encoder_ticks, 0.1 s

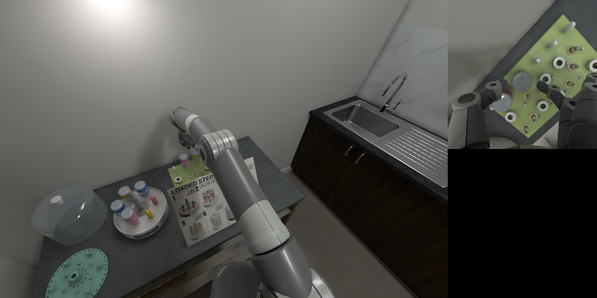R joints -26 67 5 46 -37 69 130, 792 316 155, 24 -10 -97, -39 -92 0, 59, tips 0 -42 175, 30 122 159, 0 40 178, -30 122 159. Torso joints 853. Base. Camera 22 155 906, 71 -1 -70, -2 -100 0
1757,2806,2099,2572,1622,2835,3522,59,0,-42,175,30,122,159,0,40,178,-30,122,159,853,0,0,2048

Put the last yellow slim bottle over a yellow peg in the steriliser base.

1756,2817,2098,2568,1624,2825,3527,61,0,-44,175,30,125,157,0,42,178,-30,125,156,853,0,0,2048
